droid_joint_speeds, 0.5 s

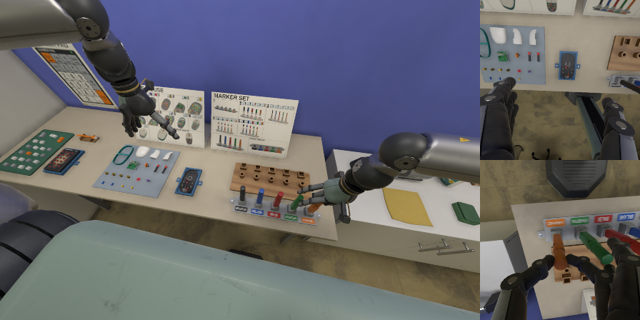R joints 107 55 -121 133 -65 -6 71, 397 -228 153, 6 8 -99, -5 100 8, 14, tips 0 -16 144, 23 77 145, 0 16 146, -23 77 145. L joints 147 60 -138 116 -83 24 -134, 447 377 329, 0 0 -100, 0 -100 0, 126, tips 0 76 145, 23 -74 147, 0 -74 147, -23 -74 147. Torso joints 811. Base. Camera 126 16 708, 57 12 -81, 21 -98 0

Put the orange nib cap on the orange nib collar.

[-0.01, 0.00, 0.00, -0.01, 0.01, -0.01, -0.01, 1.00, 0.000, 0.000, 0.000, 0.000, 0.000, 0.000, 0.000, 0.000, 0.000, 0.000, 0.000, 0.000, 0.00, 0.00, 0.00, 0.00, 0.00, 0.00, 0.00, 0.00, 0.000, 0.000, 0.000, 0.000, 0.000, 0.000, 0.000, 0.000, 0.000, 0.000, 0.000, 0.000, 0.000, 0.000, 0.000, 0.000]
